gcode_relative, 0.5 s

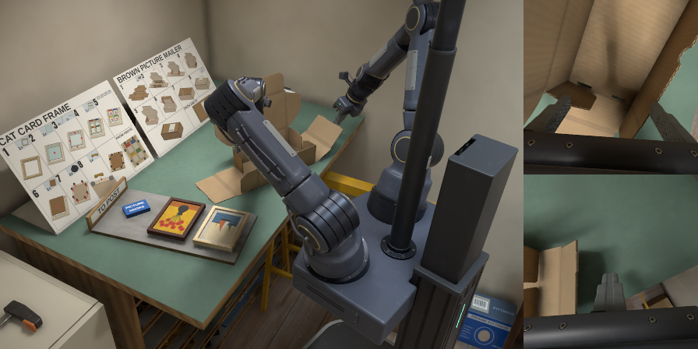R 444 -383 949, 44 5 -90, -14 -98 -12, 0. L 499 -12 966, -1 0 -100, -99 -12 1, 110. Base. Camera -393 897 1803, 56 -59 -58, -73 -68 0

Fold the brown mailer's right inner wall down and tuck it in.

T1 G91 G1 X9.3 Y28.3 Z4.3 A2.4 B0.0 C-2.9 S40.0
T2 G91 G1 X-1.9 Y-0.5 Z0.0 A-0.1 B-0.1 C0.0 S103.6
